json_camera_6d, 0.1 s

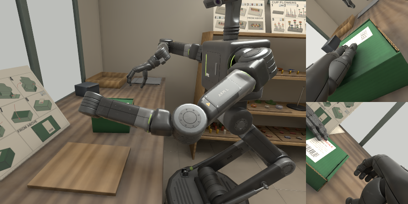R -95 -97 946, -27 92 29, -94 -19 -28, 49, tips 14 14 124, 21 79 125, 4 79 125, -12 79 121, -28 81 109. L -205 96 739, -8 78 62, 10 63 -77, 31, tips 55 -104 74, 27 -144 96, 0 -154 100, -19 -146 97, -40 -123 85. Base. Camera 1167, 4 -93 -35
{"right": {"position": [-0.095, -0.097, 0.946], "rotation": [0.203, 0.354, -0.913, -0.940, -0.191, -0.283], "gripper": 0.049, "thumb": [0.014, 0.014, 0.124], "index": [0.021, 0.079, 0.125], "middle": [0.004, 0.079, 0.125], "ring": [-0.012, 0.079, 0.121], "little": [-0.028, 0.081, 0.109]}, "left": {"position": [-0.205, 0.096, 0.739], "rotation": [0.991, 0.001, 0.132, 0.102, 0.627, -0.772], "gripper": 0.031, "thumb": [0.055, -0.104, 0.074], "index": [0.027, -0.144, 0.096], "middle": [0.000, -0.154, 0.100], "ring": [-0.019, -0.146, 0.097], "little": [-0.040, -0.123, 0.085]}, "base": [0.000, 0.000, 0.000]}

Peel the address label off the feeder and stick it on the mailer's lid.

{"right": {"position": [-0.096, -0.097, 0.946], "rotation": [0.203, 0.355, -0.913, -0.940, -0.190, -0.283], "gripper": 0.050, "thumb": [0.015, 0.014, 0.124], "index": [0.021, 0.079, 0.125], "middle": [0.004, 0.079, 0.125], "ring": [-0.012, 0.080, 0.121], "little": [-0.028, 0.082, 0.109]}, "left": {"position": [-0.204, 0.108, 0.735], "rotation": [0.991, -0.018, 0.136, 0.120, 0.595, -0.795], "gripper": 0.016, "thumb": [0.055, -0.104, 0.075], "index": [0.026, -0.142, 0.099], "middle": [-0.001, -0.138, 0.116], "ring": [-0.018, -0.141, 0.102], "little": [-0.040, -0.123, 0.086]}, "base": [0.000, 0.000, 0.000]}
